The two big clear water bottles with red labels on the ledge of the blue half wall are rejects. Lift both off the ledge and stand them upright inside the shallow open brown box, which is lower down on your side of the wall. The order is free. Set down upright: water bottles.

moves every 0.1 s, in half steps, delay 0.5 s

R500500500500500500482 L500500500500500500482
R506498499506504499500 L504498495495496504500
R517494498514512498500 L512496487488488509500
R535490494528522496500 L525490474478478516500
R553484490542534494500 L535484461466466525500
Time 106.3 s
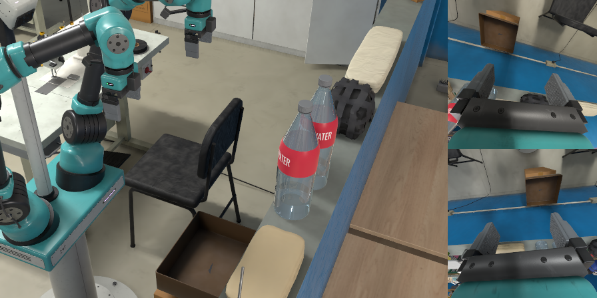C538 R439692536499600501534500594094 L484691617501600499534500594094

R568476486553544493500 L546478449457456533500
R575472484560550493500 L553474443451452535500
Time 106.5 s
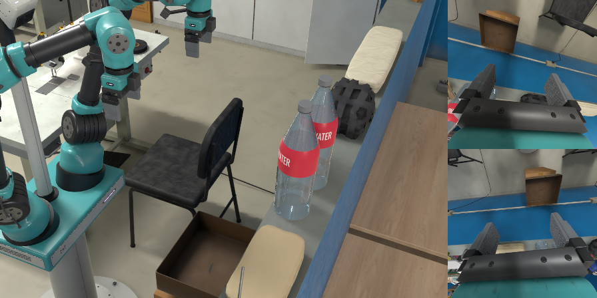C538 R439692536499600501534499594094 L484690617500600499534501594086

R582470482564552491500 L559472439448448536500
R584468478564552491500 L560470440448448539500
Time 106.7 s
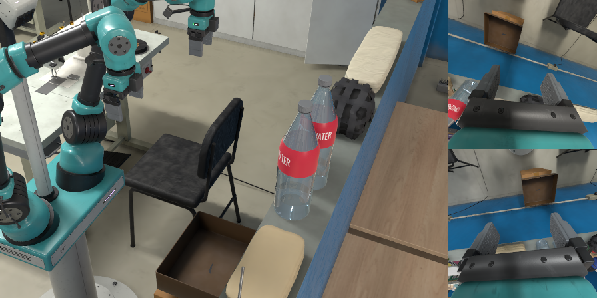C538 R442691536500600508540492591094 L486690615496600493528508596076

R582466477563552490500 L562468441448448539500
R585466474564554491500 L566468442448448536500
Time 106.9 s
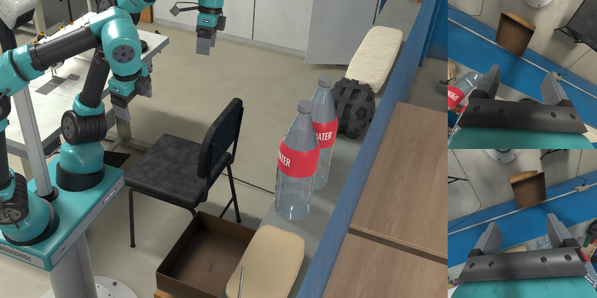C538 R448689535505597525552476582078 L490688610488597478512524596076

R583466473563552490500 L565466444449450534500
R586468472562550491500 L568468443449450537500
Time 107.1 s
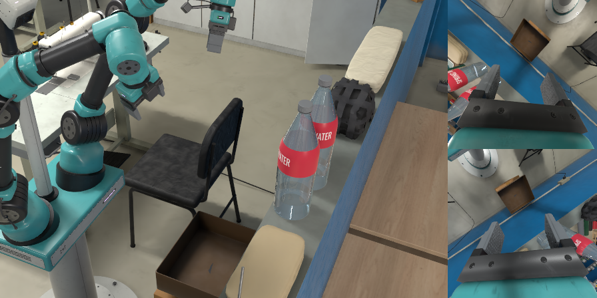C538 R457686533514588546566457562076 L496685604482588456490542590076

R586466472562550491500 L568468443449448537500
R586468470560550490500 L569470445451450535500
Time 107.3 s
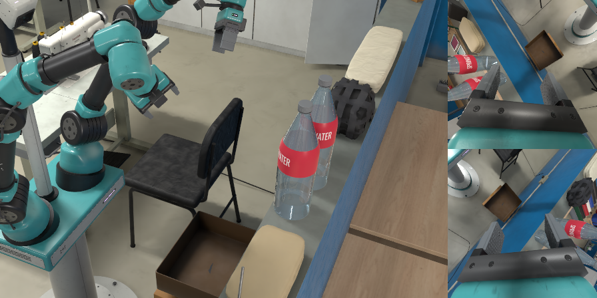C538 R466682531527574561574444536076 L503681597480575437467555576076

R585468467560550490500 L570470447452450534500
R587470468557550491500 L571474449453450532500
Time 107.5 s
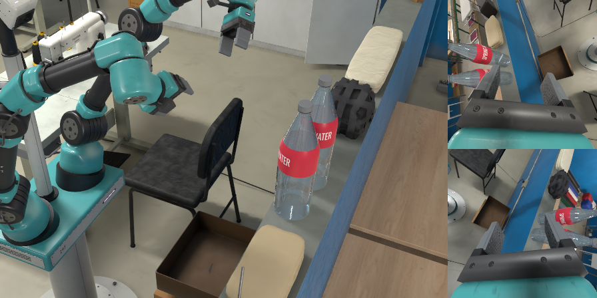C538 R476678528542558570577437506076 L510678591485559421446563556076

R586472470556548492500 L570476447453452532500
R585478471554546491500 L569480449456454532500
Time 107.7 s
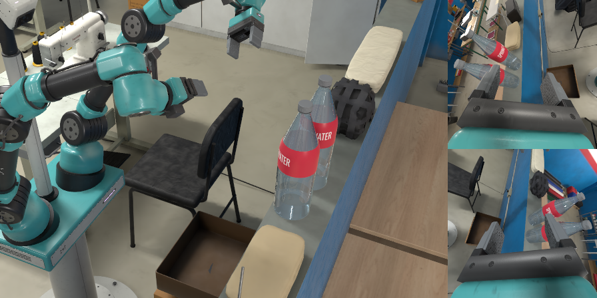C538 R485675525556540572574437477076 L517674585494541409429562533076

R583482473552544491500 L566484449458456529500
R580484478548540493500 L560486450462460527500
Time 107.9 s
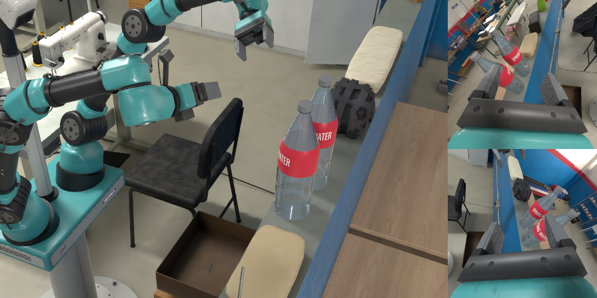C538 R494671522570523567566443451076 L525670579507524403417556508076

R573490483539534495500 L555494454468466523500
R563494490531528496500 L546496459474472518500
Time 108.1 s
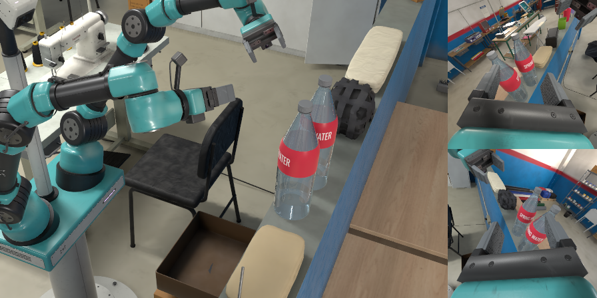C538 R504667518582507557553455428076 L533667574522508403412544483076

R547498498522520497500 L533498470483480512500
R532500501512512497500 L518502476490488507500
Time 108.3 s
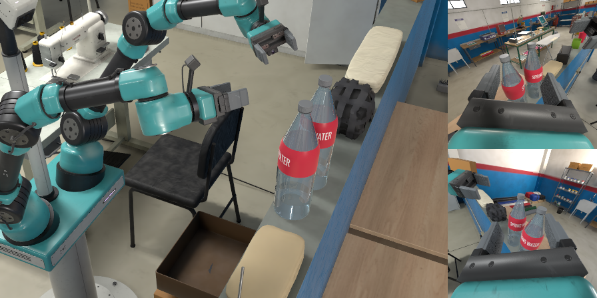C538 R513665515590495542539470413076 L541665568538496407412529463076

R515498504505508496500 L508500489
L504500495498496499500
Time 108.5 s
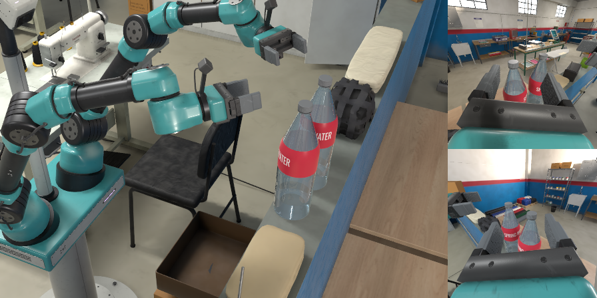C538 R522664512595488528526486404076 L547664563551488415416514448076

R502500501500500500500
L498500499500500500500
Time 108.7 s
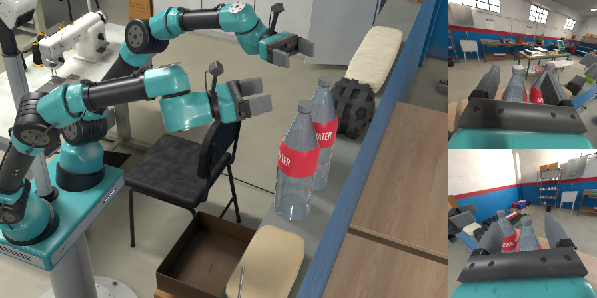C538 R528663511597484517517496402076 L552663560559484421420504440076

hold
R499500502
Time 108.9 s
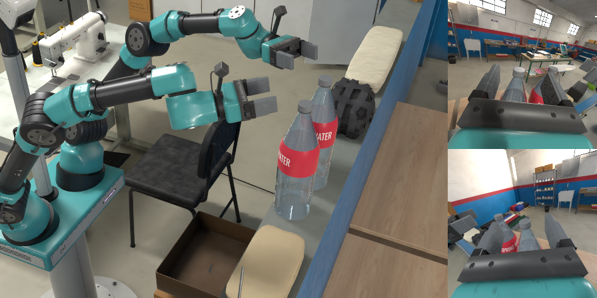C538 R531663511598483513513499401076 L554664558562483423422500437076

R506504502 L505502494
R519508504 L511506486
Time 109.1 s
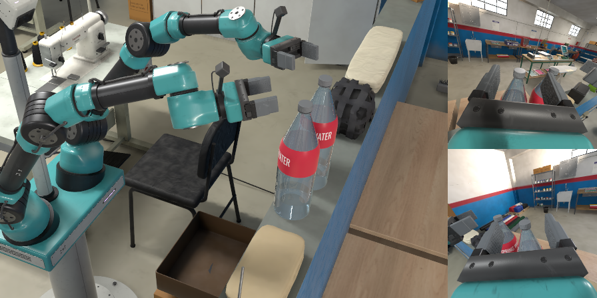C538 R531663512598482512512500401076 L554663558563482424423500436076

R535514507 L521510476497500498500
R547518511500502500497 L528510466492500494497
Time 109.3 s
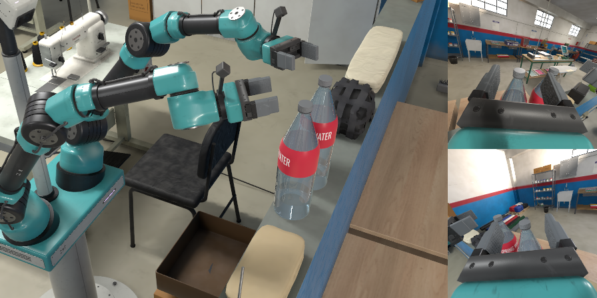C538 R531663511598482513513500401076 L554663557563482424423500436076

R556524509 L533516460492500494500
R558524509500500500493 L534516458492500494493
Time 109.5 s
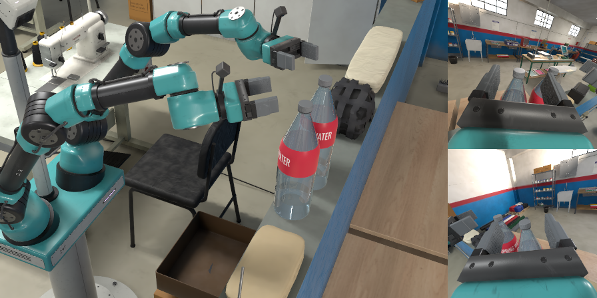C538 R531663512598482513513500401076 L554663557563482424423500436076

R555520507 L533512460
R552516507500500500493 L532512464498498499493
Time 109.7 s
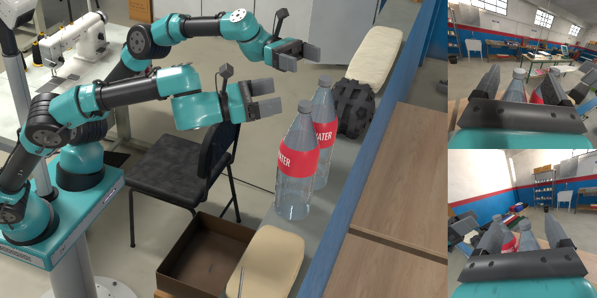C538 R534665512598482513513500401076 L556664555562482424423500436076

R541510506 L525506471
R528508503500502500493 L516504479498500499493
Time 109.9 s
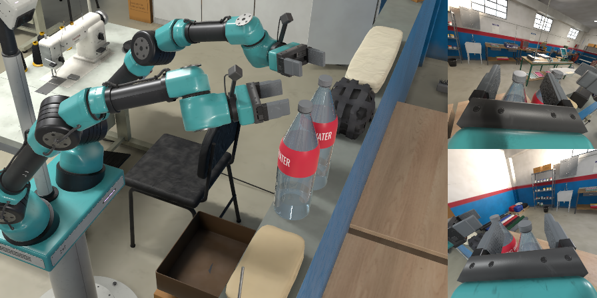C538 R540667513598483512512500401073 L559666551562478425423500436073

R513502500 L507500488
R506500499
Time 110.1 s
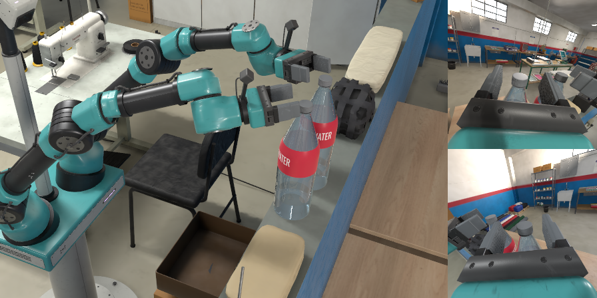C538 R546669514598483512512500401068 L563667547562475425423500436068

hold
R500502500500500500493 L500502500500500500493
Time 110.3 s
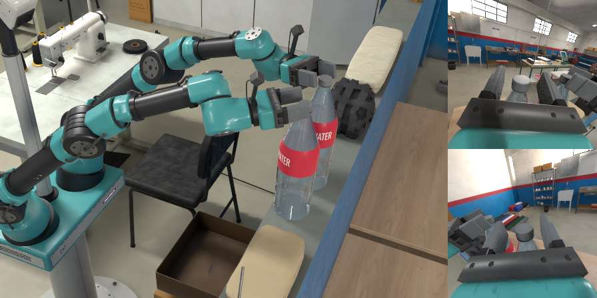C538 R551671515598483512512500401061 L566668543562475426423500436061

R500500500
R500500500501500498493 L500500500500500500493
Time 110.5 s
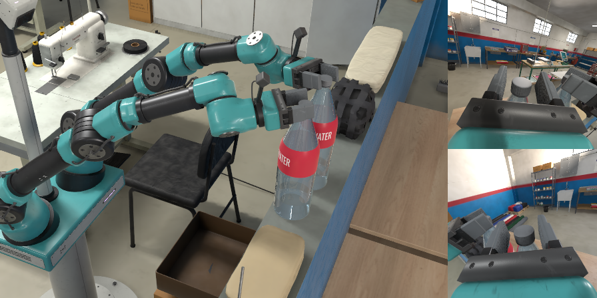C538 R554672515598483512512500401054 L567669541562474426423500436053

hold
R498498499500500500493 L500500500500500500493
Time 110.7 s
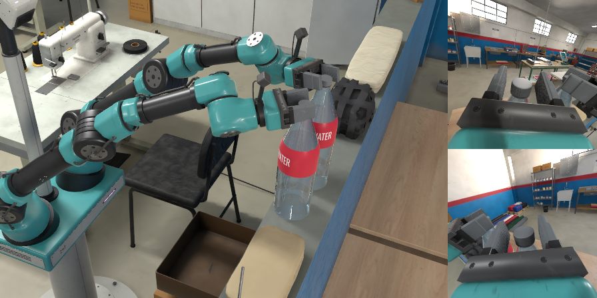C538 R554671515598483512512500401054 L568668541562474426423500436053

hold
R502500501500500500493 L500500500500500500493
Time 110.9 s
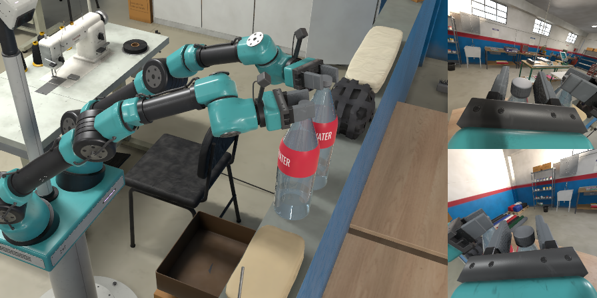C538 R554672515598483512512500401047 L568669541562474426423500436046

hold
R500500500
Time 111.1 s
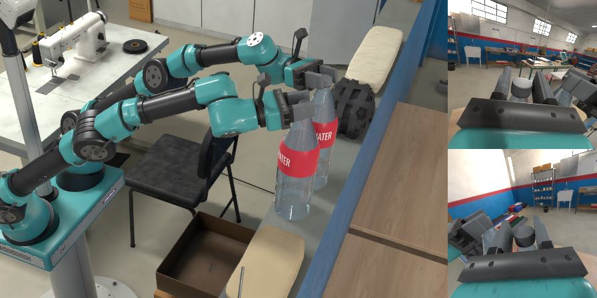C538 R554672515598482512512500401040 L568669541562474426423500436039

R500496500500500500504 L500496500500500500504
R500490500 L499490502
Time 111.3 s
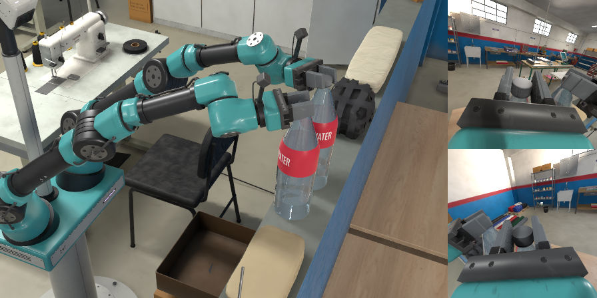C538 R554672515598483512512500401034 L568669541562474426423500436033

R496482502 L495480504
R494474501 L492474504
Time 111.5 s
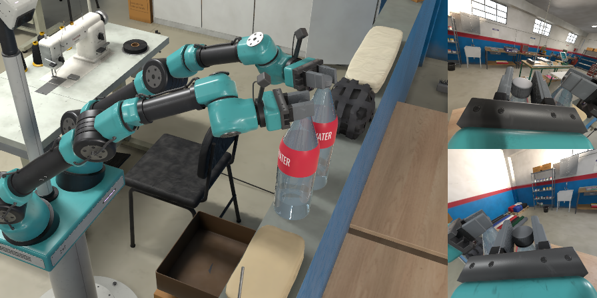C538 R554671515598483512512500401033 L568669541562474426423500436033

R494476501 L492476504
R496480502 L493480502
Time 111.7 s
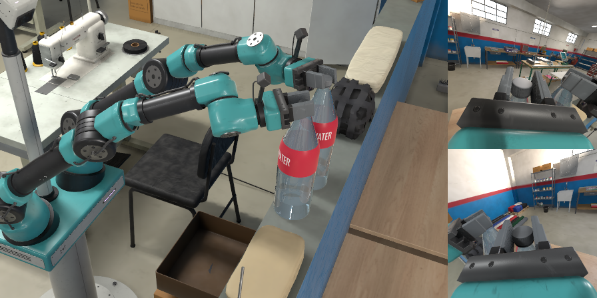C538 R554671515598483512512500401033 L568669541562474426423500436033

R498486503 L494486501
hold
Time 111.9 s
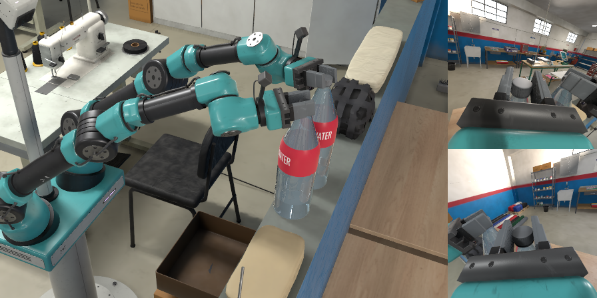C538 R554671515598483512512500401033 L568668541562475426423500436033

R500496500 L500498500
hold
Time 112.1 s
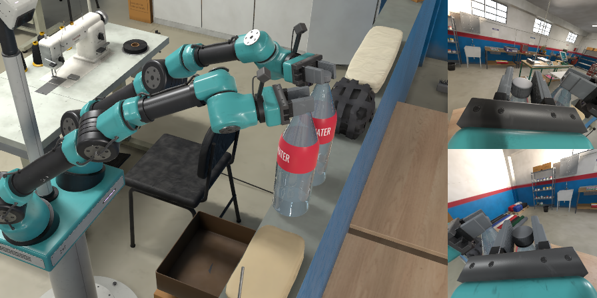C538 R554668515598483512512500401033 L567665542562475425423500436033

L499498502
R492496504500496500500 L492496504
